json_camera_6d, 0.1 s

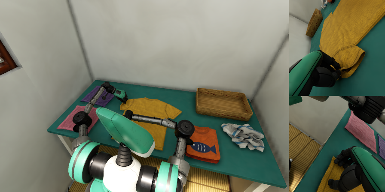R -181 276 989, 10 79 60, -96 -9 27, 44, tips 15 18 125, 21 76 126, 4 77 126, -13 77 122, -28 79 109. L -183 50 1281, 17 58 80, -96 -8 27, 0, tips 18 -52 120, 23 -61 127, 3 -51 123, -12 -49 122, -27 -51 109. Base. Camera 1651, -4 -78 -62
{"right": {"position": [-0.181, 0.276, 0.989], "rotation": [-0.275, 0.604, -0.748, -0.957, -0.095, 0.275], "gripper": 0.044, "thumb": [0.015, 0.018, 0.125], "index": [0.021, 0.076, 0.126], "middle": [0.004, 0.077, 0.126], "ring": [-0.013, 0.077, 0.122], "little": [-0.028, 0.079, 0.109]}, "left": {"position": [-0.183, 0.050, 1.281], "rotation": [-0.220, 0.812, -0.540, -0.960, -0.082, 0.267], "gripper": 0.000, "thumb": [0.018, -0.052, 0.120], "index": [0.023, -0.061, 0.127], "middle": [0.003, -0.051, 0.123], "ring": [-0.012, -0.049, 0.122], "little": [-0.027, -0.051, 0.109]}, "base": [0.000, 0.000, 0.000]}

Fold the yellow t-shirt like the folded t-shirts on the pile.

{"right": {"position": [-0.184, 0.279, 0.993], "rotation": [-0.275, 0.602, -0.750, -0.958, -0.107, 0.266], "gripper": 0.044, "thumb": [0.015, 0.018, 0.125], "index": [0.021, 0.076, 0.126], "middle": [0.004, 0.077, 0.126], "ring": [-0.013, 0.077, 0.122], "little": [-0.027, 0.079, 0.109]}, "left": {"position": [-0.183, 0.051, 1.283], "rotation": [-0.220, 0.812, -0.541, -0.960, -0.084, 0.265], "gripper": 0.000, "thumb": [0.021, -0.078, 0.103], "index": [0.019, -0.032, 0.114], "middle": [0.004, -0.044, 0.119], "ring": [-0.012, -0.049, 0.122], "little": [-0.027, -0.051, 0.109]}, "base": [0.000, 0.000, 0.000]}
